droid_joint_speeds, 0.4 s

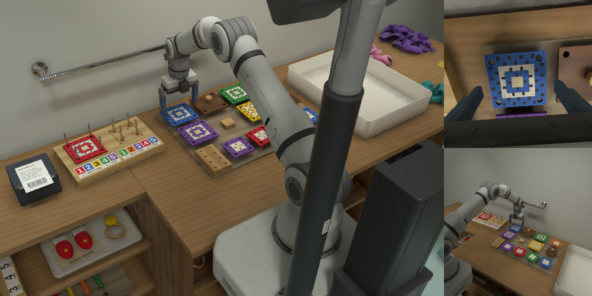R joints 4 59 64 1 54 -5, 761 -48 73, 5 1 -100, 1 -100 -1, 110. Torso joints 490. Base. Camera -419 578 994, 63 -43 -64, -55 -83 2

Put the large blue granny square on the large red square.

[0.00, 0.02, -0.01, 0.00, -0.02, 0.00, 0.00, 0.000, 0.000, 0.000, 0.000]
